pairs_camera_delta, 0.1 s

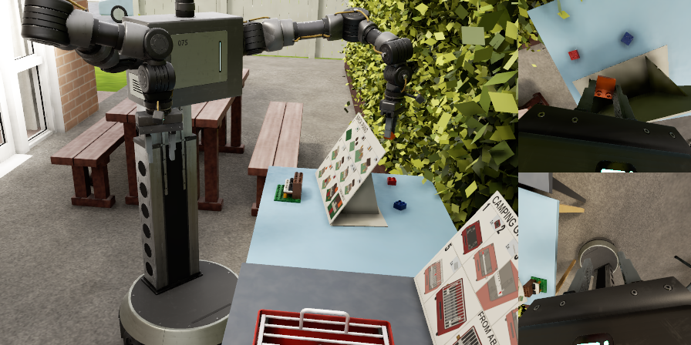R -256 -42 1296, -3 92 40, -92 14 -38, 46. L 463 -142 1754, -2 92 40, -56 32 -76, 31. Base. Camera 804, 3 -92 -40

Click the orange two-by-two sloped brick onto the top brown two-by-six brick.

R: position x=+0 y=+0 z=+0 | L: position x=-9 y=-30 z=-15 rotation rx=-0.1 ry=+9.5 rz=+4.4 grip=-31 | base forward=+0 left=+0 turn_left=+0.0
